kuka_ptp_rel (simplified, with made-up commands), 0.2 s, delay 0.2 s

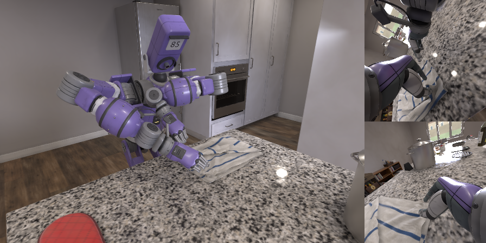R joints 153 53 -147 111 11 3 149, 544 -121 65, -4 73 -68, 100 6 1, 13, tips 15 27 124, 15 67 125, 7 44 74, -10 40 66. L joints 129 -8 -93 106 67 -110 97, 395 -112 74, 3 34 -94, -99 10 0, 14, tips 15 -26 124, 15 -67 125, 7 -44 74, -10 -40 66. Torso joints 394. Camera 1047 -598 476, -74 57 -34, 62 79 -2

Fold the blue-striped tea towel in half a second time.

R: PTP_REL {A1 -0.29, A2 -0.72, A3 1.08, A4 -4.17, A5 -10.15, A6 6.73, A7 6.98}
R: GRIP(14.0)
L: PTP_REL {A1 0.64, A2 3.68, A3 0.86, A4 3.21, A5 0.03, A6 1.55, A7 -1.02}
L: GRIP(13.9)
